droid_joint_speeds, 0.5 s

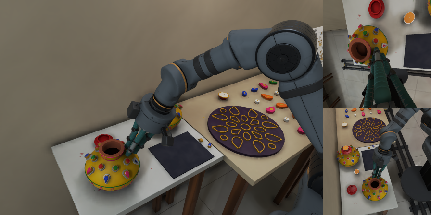R joints 72 -97 32 98 9 33 -35, 536 99 873, 28 29 -92, 63 -78 -5, 19. Torso joints 667. Base. Camera 69 353 1426, 64 -49 -59, -57 -82 7

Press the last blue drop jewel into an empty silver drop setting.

[0.05, 0.02, -0.09, 0.04, 0.00, 0.07, -0.12, 0.76, 0.001, 0.000, 0.000, 0.000]
